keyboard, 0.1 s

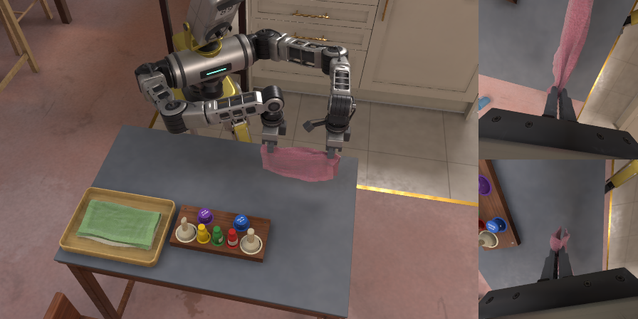R 69 1116 959, 0 100 -2, 15 2 99, 5. L 258 1116 931, 0 100 -1, 15 1 99, 6. Base. Camera 1300, -2 77 63, 100 3 0

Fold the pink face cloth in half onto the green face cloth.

R> a12 r2 s1 k1 q2 x1 L> a12 r1 w3 q2 x1
